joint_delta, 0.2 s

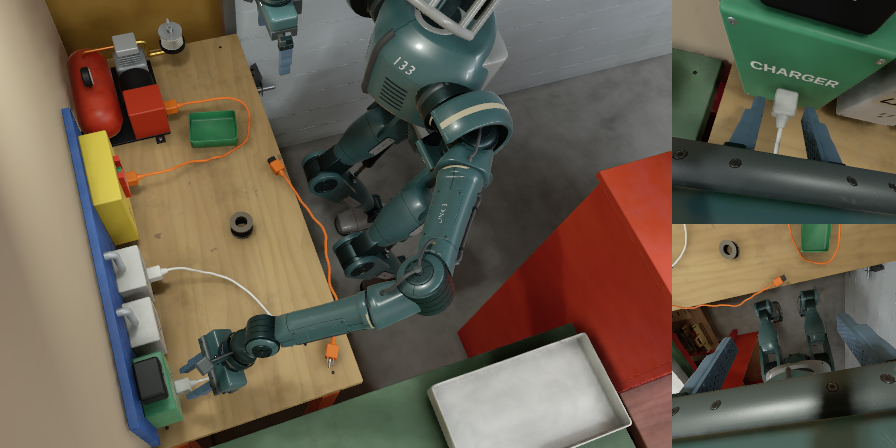R joints 140 19 -99 91 -43 98 -108, 351 -34 1180, 0 0 -100, 0 -100 0, 110. L joints 95 54 -122 69 -98 23 29, 667 433 840, 70 0 -71, 0 -100 -1, 41. Torso joints 329. Base. Camera 612 732 2099, -24 -38 -90, -93 35 10

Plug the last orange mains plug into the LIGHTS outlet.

L558562490614377560634500 B500500500
